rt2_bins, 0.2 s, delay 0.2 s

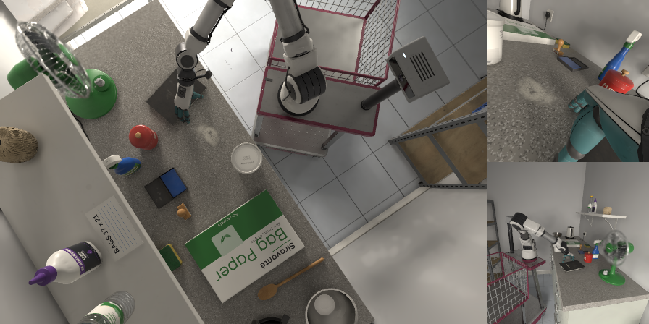R 418 -516 16, 8 18 -98, 95 -30 2, 96, tips 15 -12 123, 21 106 124, 4 106 125, -12 107 121. Camera 675 -255 1131, -7 -2 -100, -20 98 0

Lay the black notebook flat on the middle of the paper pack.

0 113 101 127 127 129 101 0 128 128 128 128 128 128 128 128 128 128 128 128
